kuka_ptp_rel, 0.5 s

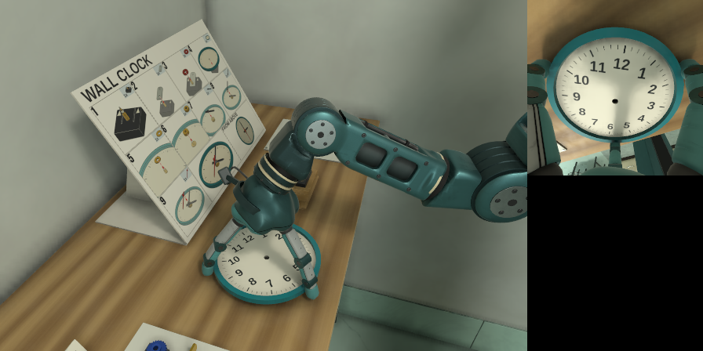R joints -71 24 90 13 -77 162, 220 473 874, 0 0 -100, 0 -100 0, 148, tips 0 -94 147, 82 47 146, -82 48 147. Torso joints 688. Base. Camera -207 576 1354, 79 -19 -58, -24 -97 -2

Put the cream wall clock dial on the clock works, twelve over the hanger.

PTP_REL {A1 0.12, A2 0.43, A3 1.72, A4 -0.02, A5 -2.10, A6 0.37}
SET_thumb({thumb_x 0.0, thumb_y 9.8, thumb_z 3.0})
SET_index({index_x -12.7, index_y -7.9, index_z 5.4})
SET_middle({middle_x 12.7, middle_y -7.5, middle_z 5.4})
